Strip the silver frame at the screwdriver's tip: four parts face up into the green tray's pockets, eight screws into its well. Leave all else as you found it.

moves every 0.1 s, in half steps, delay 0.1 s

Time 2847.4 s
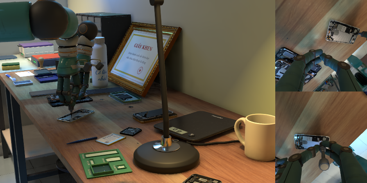C514 R443582544500600500468500405004t500489644i512510646m488511645e448513470 L443585580480595477466471410000t500504645i512496646m488495646e383527616

hold
hold
R500504498
hold
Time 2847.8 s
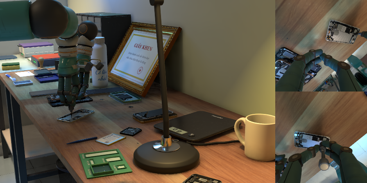C514 R443582544500600500470500404004t500489644i512510646m488511645e448512470 L443585580480595477466471410000t500504645i512496646m488495646e383527616

R500500498
R500496500
R500496500
R502498500
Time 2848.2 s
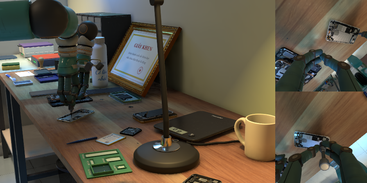C514 R443582544500600500470500404004t500489644i512510646m488511645e448512470 L443585580480595477466471410000t500504645i512496646m488495646e383527616

hold
R500502500
R500504500
R500504500
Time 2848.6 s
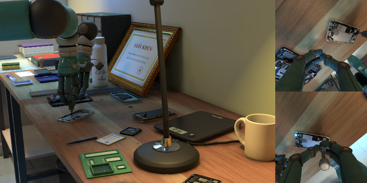C514 R443582544500600500470500405004t500489644i512510646m488511645e448512470 L443585580480595477466471410000t500504645i512496646m488495646e383527616

R500504500
R500506500
hold
hold
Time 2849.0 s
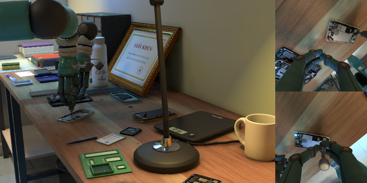C514 R443582544500600500470500405004t500489644i512510646m488511645e448512470 L443585580480595477466471410000t500504645i512496646m488495646e383527616

hold
hold
hold
hold
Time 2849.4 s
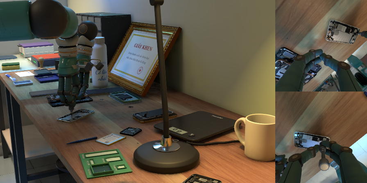C514 R443582544500600500470500405004t500489644i512510646m488511645e448512470 L443585580480595477466471410000t500504645i512496646m488495646e383527616

R500504500
R500502500
R500500500
R500498500
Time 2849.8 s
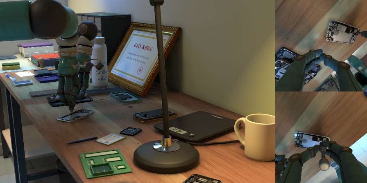C514 R443582544500600500470500405004t500489644i512510646m488511645e448512470 L443585580480595477466471410000t500504645i512496646m488495646e383527616

R500496500
R500492500
R500490500
R500490500500506500500
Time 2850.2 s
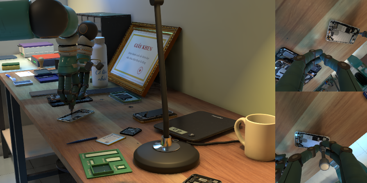C514 R443581544500600500470500405004t500489644i512510646m488511645e448512470 L443585580480595477466471410000t500504645i512496646m488495646e383527616

R500494498500542500500
R500498498500580500500
R500500498498598500500e500496498
R500500498498602500500
